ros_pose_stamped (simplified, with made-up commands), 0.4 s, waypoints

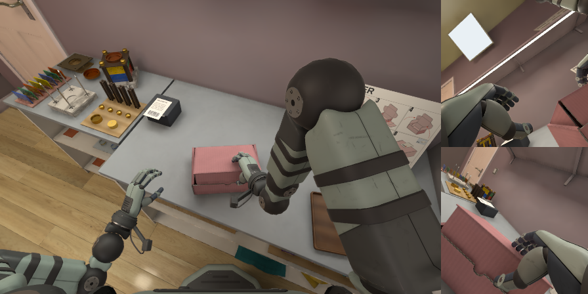R 453 -51 116, 32 30 -90, 93 10 36, 60, tips 12 2 104, 18 74 105, 3 76 105, -11 76 102. L 395 184 154, 75 -53 -41, -49 -3 -87, 45, tips 13 -11 104, 18 -68 106, 3 -68 105, -10 -68 102. Base. Head 0 54. Camera 126 3 710, 58 0 -81, 0 -100 0
right_pose: {position: {x: 0.4535, y: -0.0511, z: 0.1165}, orientation: {x: 0.631, y: 0.742, z: 0.223, w: 0.025}}
right_gripper: {position: 0.0602}
right_thumb: {thumb_x: 0.0117, thumb_y: 0.0024, thumb_z: 0.1044}
right_index: {index_x: 0.0179, index_y: 0.0743, index_z: 0.1052}
right_middle: {middle_x: 0.0031, middle_y: 0.0761, middle_z: 0.1051}
right_ring: {ring_x: -0.0106, ring_y: 0.0755, ring_z: 0.1018}
left_pose: {position: {x: 0.3953, y: 0.1841, z: 0.1538}, orientation: {x: -0.496, y: 0.676, z: -0.517, w: 0.172}}
left_gripper: {position: 0.0448}
left_thumb: {thumb_x: 0.0127, thumb_y: -0.0105, thumb_z: 0.1045}
left_index: {index_x: 0.0179, index_y: -0.0676, index_z: 0.1056}
left_middle: {middle_x: 0.0029, middle_y: -0.0683, middle_z: 0.1049}
left_ring: {ring_x: -0.0103, ring_y: -0.0683, ring_z: 0.1021}
base: {forward: 0.0000, left: 0.0000, turn_left: 0.000}
head: {pan: 0.000, tilt: 0.949}

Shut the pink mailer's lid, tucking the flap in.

right_pose: {position: {x: 0.4477, y: -0.0518, z: 0.1168}, orientation: {x: 0.658, y: 0.739, z: 0.119, w: -0.083}}
right_gripper: {position: 0.0579}
right_thumb: {thumb_x: 0.0128, thumb_y: 0.0043, thumb_z: 0.1044}
right_index: {index_x: 0.0178, index_y: 0.0738, index_z: 0.1051}
right_middle: {middle_x: 0.0030, middle_y: 0.0746, middle_z: 0.1051}
right_ring: {ring_x: -0.0107, ring_y: 0.0744, ring_z: 0.1019}
left_pose: {position: {x: 0.3956, y: 0.1831, z: 0.1538}, orientation: {x: -0.496, y: 0.676, z: -0.516, w: 0.172}}
left_gripper: {position: 0.0451}
left_thumb: {thumb_x: 0.0125, thumb_y: -0.0101, thumb_z: 0.1047}
left_index: {index_x: 0.0179, index_y: -0.0677, index_z: 0.1056}
left_middle: {middle_x: 0.0030, middle_y: -0.0685, middle_z: 0.1050}
left_ring: {ring_x: -0.0103, ring_y: -0.0685, ring_z: 0.1022}
base: {forward: 0.0000, left: 0.0001, turn_left: 0.000}
